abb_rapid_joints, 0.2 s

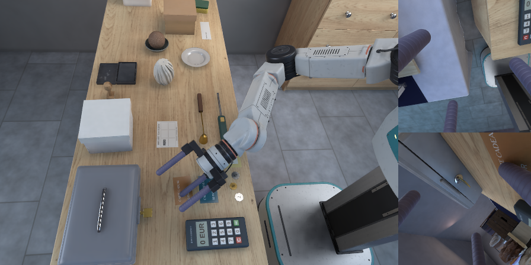R joints 55 35 113 107 -148 -53 153, 738 16 928, 80 46 -39, -33 -20 -92, 116. L joints 155 8 -5 87 17 -79 17, 628 333 1103, 0 0 -100, 0 -100 0, 116. Torso joints 693. Camera 743 262 1592, -10 -54 -83, -99 7 8
T_ROB_R: MoveAbsJ [55.3,35.2,113.3,106.5,-147.9,-53.0,153.4], vmax, fine, tool0;
T_ROB_R: g_MoveTo 115.6;
T_ROB_L: MoveAbsJ [155.3,8.1,-4.5,87.4,16.7,-79.5,17.3], vmax, fine, tool0;
T_ROB_L: g_MoveTo 116.0;
Set_torso [692.6];

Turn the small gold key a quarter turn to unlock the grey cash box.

Stop;
